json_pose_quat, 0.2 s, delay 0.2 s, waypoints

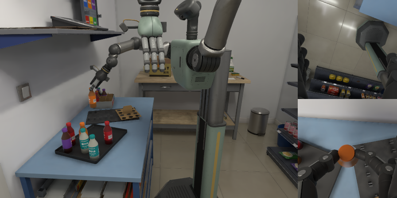R 669 -243 285, 64 -6 -76, -9 -100 0, 20, tips 0 -21 144, 23 81 144, 0 17 146, -23 78 145. L 385 457 541, 0 0 -100, 0 -100 0, 126, tips 0 76 145, 23 -74 147, 0 -74 147, -23 -74 147. Base. Camera 504 1093 636, -16 -93 -32, -98 18 -1
{"right": {"position": [0.669, -0.243, 0.285], "rotation": [0.016, 0.938, -0.042, 0.344], "gripper": 0.020, "thumb": [0.000, -0.021, 0.144], "index": [0.023, 0.081, 0.144], "middle": [0.000, 0.017, 0.146], "ring": [-0.023, 0.078, 0.145]}, "left": {"position": [0.385, 0.457, 0.541], "rotation": [0.000, 1.000, 0.000, 0.002], "gripper": 0.126, "thumb": [0.000, 0.076, 0.145], "index": [0.023, -0.074, 0.147], "middle": [0.000, -0.074, 0.147], "ring": [-0.023, -0.074, 0.147]}, "base": [0.000, 0.000, 0.000]}

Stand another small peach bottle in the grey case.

{"right": {"position": [0.658, -0.362, 0.295], "rotation": [0.052, 0.929, -0.132, 0.342], "gripper": 0.006, "thumb": [0.000, -0.005, 0.138], "middle": [0.000, -0.007, 0.135]}, "left": {"position": [0.386, 0.457, 0.541], "rotation": [0.001, 1.000, 0.000, -0.001]}}
